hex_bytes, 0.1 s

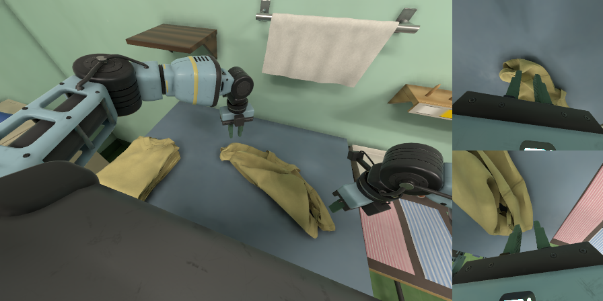R 325 437 142, 0 100 0, 97 0 23, 26. L 37 432 428, 0 100 -1, 97 0 22, 25. Base. Head 20 52. Camera 520, 0 78 62, 100 0 0

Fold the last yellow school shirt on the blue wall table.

8177FB81280080081DC2A8068128087F97FC745C59800800800800800
